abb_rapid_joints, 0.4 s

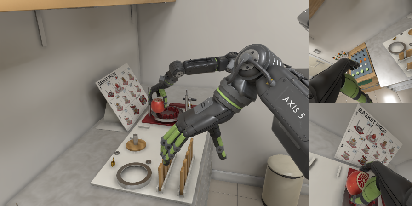R joints 92 70 -93 91 60 -67 58, 549 -465 132, 0 0 -100, 86 -51 0, 71, tips 15 4 125, 24 90 125, 6 90 125, -10 41 57, -22 42 51. L joints 111 65 -73 124 86 -96 59, 404 247 318, 0 -1 -100, -100 -1 0, 96, tips 15 12 123, 21 -106 124, 4 -106 125, -13 -107 122, -28 -104 102. Torso joints 431. Base. Camera 436 693 626, 10 -92 -39, -99 -10 -4
T_ROB_R: MoveAbsJ [92.3,69.8,-93.1,90.7,60.1,-67.0,58.3], vmax, fine, tool0;
T_ROB_R: g_MoveTo 70.9;
T_ROB_R: Set_thumb [15.4,4.0,124.8];
T_ROB_R: Set_index [23.8,90.3,125.3];
T_ROB_R: Set_middle [6.1,89.6,125.4];
T_ROB_R: Set_ring [-9.9,41.0,56.8];
T_ROB_R: Set_little [-21.8,41.5,50.9];
T_ROB_L: MoveAbsJ [110.8,65.4,-72.7,124.4,86.1,-95.9,58.5], vmax, fine, tool0;
T_ROB_L: g_MoveTo 96.0;
T_ROB_L: Set_thumb [15.1,12.0,123.1];
T_ROB_L: Set_index [21.1,-105.6,124.2];
T_ROB_L: Set_middle [4.0,-106.2,125.3];
T_ROB_L: Set_ring [-12.5,-106.9,121.5];
T_ROB_L: Set_little [-28.1,-104.4,102.2];
Set_torso [431.1];
Set_base [0.0,0.0,0.0];

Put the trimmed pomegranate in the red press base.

T_ROB_R: MoveAbsJ [91.7,77.2,-92.0,92.8,58.5,-69.8,61.2], vmax, fine, tool0;
T_ROB_R: g_MoveTo 56.0;
T_ROB_R: Set_thumb [16.1,17.7,124.7];
T_ROB_R: Set_index [23.5,83.7,126.2];
T_ROB_R: Set_middle [6.1,82.4,125.0];
T_ROB_R: Set_ring [-9.9,42.8,56.0];
T_ROB_R: Set_little [-21.4,41.6,50.7];
T_ROB_L: MoveAbsJ [110.7,65.4,-72.7,124.4,85.9,-95.8,58.5], vmax, fine, tool0;
Set_base [0.1,0.0,0.0];
